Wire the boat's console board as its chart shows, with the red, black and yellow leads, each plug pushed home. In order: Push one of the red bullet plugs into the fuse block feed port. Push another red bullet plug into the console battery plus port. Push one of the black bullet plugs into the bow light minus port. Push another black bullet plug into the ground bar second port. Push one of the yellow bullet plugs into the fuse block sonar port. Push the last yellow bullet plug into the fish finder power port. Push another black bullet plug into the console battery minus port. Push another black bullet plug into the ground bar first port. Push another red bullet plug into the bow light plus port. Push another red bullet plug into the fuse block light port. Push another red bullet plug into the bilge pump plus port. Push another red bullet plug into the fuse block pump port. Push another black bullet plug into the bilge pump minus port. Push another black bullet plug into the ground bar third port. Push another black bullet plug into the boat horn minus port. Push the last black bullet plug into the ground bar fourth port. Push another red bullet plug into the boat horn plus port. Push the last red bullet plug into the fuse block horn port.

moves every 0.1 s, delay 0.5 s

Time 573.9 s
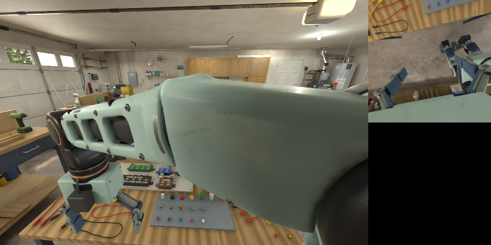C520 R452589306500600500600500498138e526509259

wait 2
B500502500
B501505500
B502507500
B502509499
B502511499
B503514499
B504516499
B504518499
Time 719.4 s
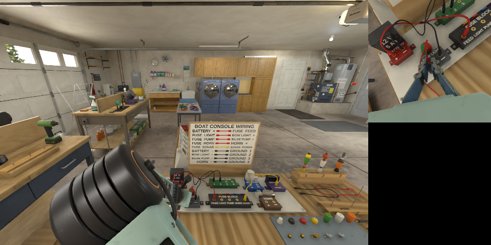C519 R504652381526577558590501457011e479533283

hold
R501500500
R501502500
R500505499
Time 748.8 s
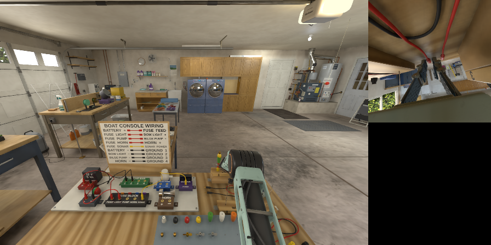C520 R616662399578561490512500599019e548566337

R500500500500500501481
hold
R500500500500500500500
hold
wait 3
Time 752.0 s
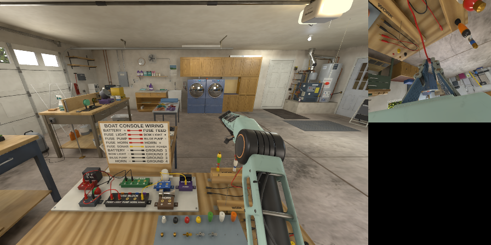C520 R596604395556580477538500593011e547542324

R481475492508514511500
R482475493508514510500
R485476494509513509500
R487475497510514509500
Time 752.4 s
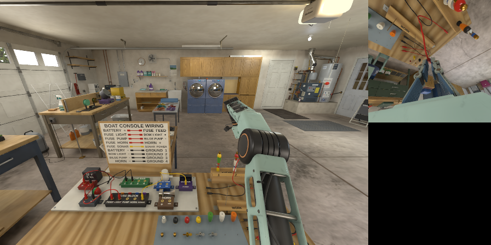C520 R586594392536590476556499583011e549542323

R490475498510514509500
R492476501510513508500
R494475502511513507500
R496475503511514506500
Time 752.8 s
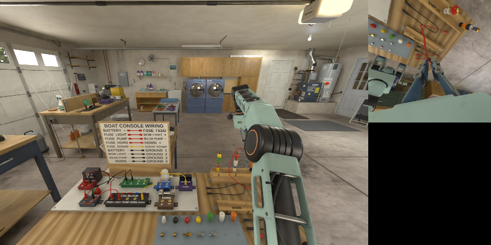C520 R578583389517597482572500569011e551537318

R499475505512514506500
R501476507512513506500
R501475507512513505500
R501475506512513504500
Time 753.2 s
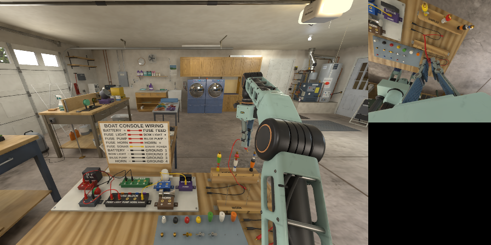C520 R574572389503600496585500553011e553532312

R501475505513513503500
R502475504513514502500
R501475503513514502500
R501475504513513501500
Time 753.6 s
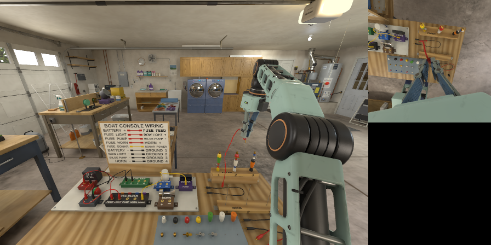C520 R573561391495599514594500533011e554526304

R502474503513513500500
R501474502513514500500
R501474501513513500500
R501475502513513499500
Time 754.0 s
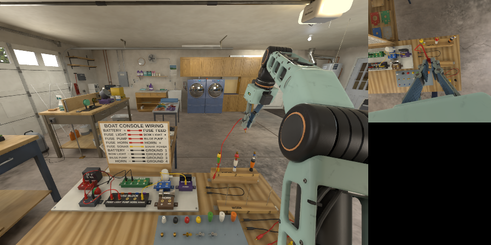C520 R574549393496594534599500513011e553520295

R501474501513513498500
R500473500512513497500
R500470500511512497500
R501468501509510497500
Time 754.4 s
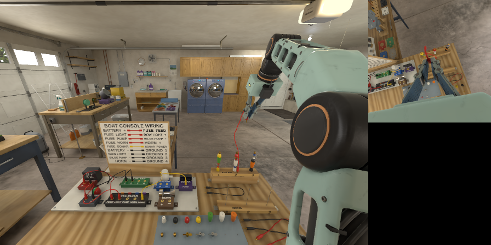C520 R574538394504586552600500492011e547514283

R501465501507507497500
R501463501505505498500
R500466501
R500471501501501499500
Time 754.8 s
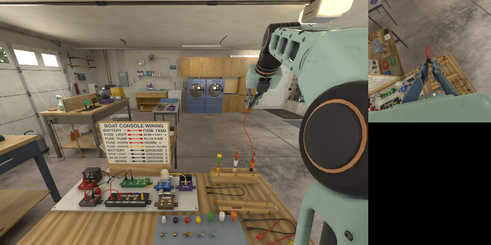C520 R574526395518574564596500473011e541511273

R500480501
R500488500
R500494500
hold
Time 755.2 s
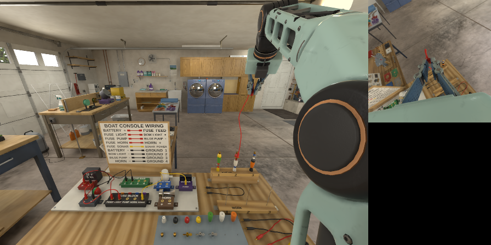C520 R575511395527567569593500463011e540510273

hold
hold
hold
hold
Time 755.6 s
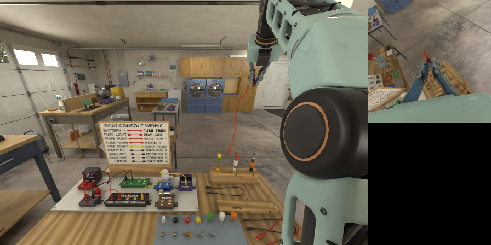C520 R575503395528567569593500463011e542512280

hold
hold
hold
hold
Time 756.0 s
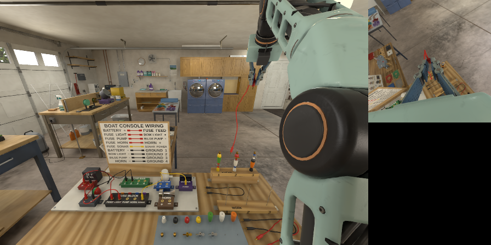C520 R575503395528567569593500463011e542513281

hold
hold
hold
hold
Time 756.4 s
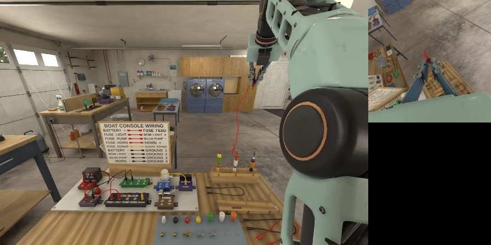C520 R575503395528567569593500463011e542513281

hold
hold
hold
hold
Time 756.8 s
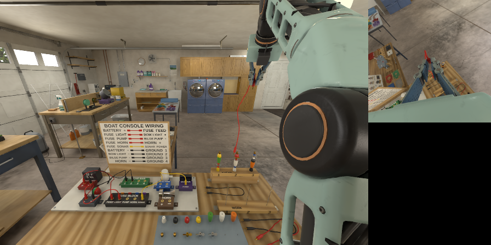C520 R575503395528567569593500463011e542513281

hold
hold
hold
hold
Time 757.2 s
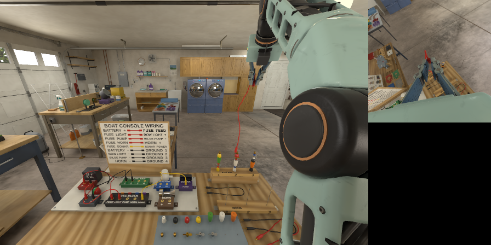C520 R575503395528567569593500463011e542513281

hold
hold
hold
hold
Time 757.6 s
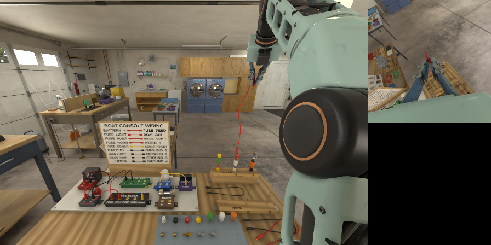C520 R575503395528567569593500463011e542513281

hold
hold
hold
hold
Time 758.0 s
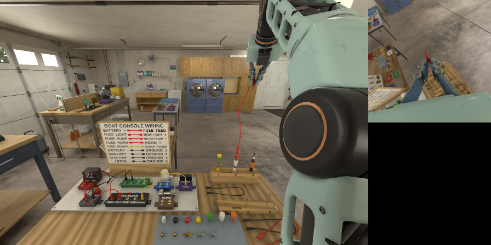C520 R575503395528567569593500463011e542513281

hold
hold
hold
hold
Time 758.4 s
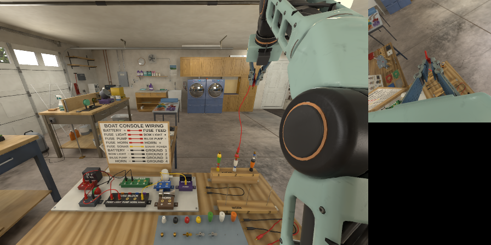C520 R575503395528567569593500463011e542513281

hold
hold
hold
hold
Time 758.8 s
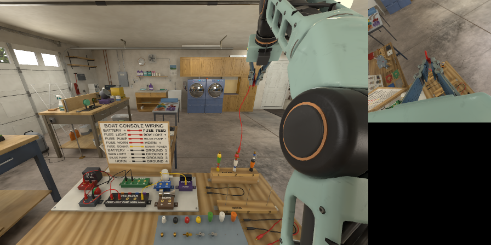C520 R575503395528567569593500463011e542513281

hold
hold
hold
hold
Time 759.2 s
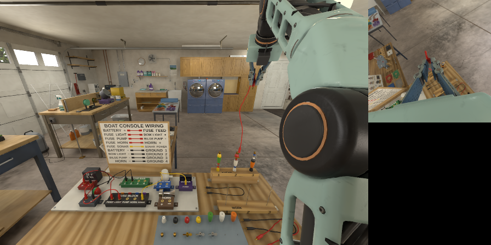C520 R575503395528567569593500463011e542513281

hold
hold
hold
hold
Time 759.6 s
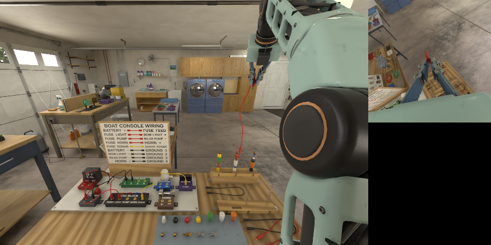C520 R575503395528567569593500463011e542513281

hold
hold
hold
hold
